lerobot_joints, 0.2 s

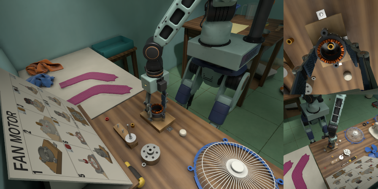R joints -36 47 -44 122 60 36 44, 435 -1 830, 1 1 -100, -100 9 0, 71. Torso joints 380. Base. Camera 789 385 1338, -46 -63 -63, -76 65 -10
{"j1.pos": -36.4, "j2.pos": 46.9, "j3.pos": -43.7, "j4.pos": 121.7, "j5.pos": 59.8, "j6.pos": 36.2, "j7.pos": 44.5, "grip.pos": 52, "t1.pos": 379.9, "forward.pos": 0.0, "left.pos": 0.0, "turn_left.pos": 0.0}

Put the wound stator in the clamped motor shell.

{"j1.pos": -36.3, "j2.pos": 47.0, "j3.pos": -43.5, "j4.pos": 121.7, "j5.pos": 60.0, "j6.pos": 36.1, "j7.pos": 44.4, "grip.pos": 62, "t1.pos": 379.7, "forward.pos": 0.0, "left.pos": 0.0, "turn_left.pos": 0.0}
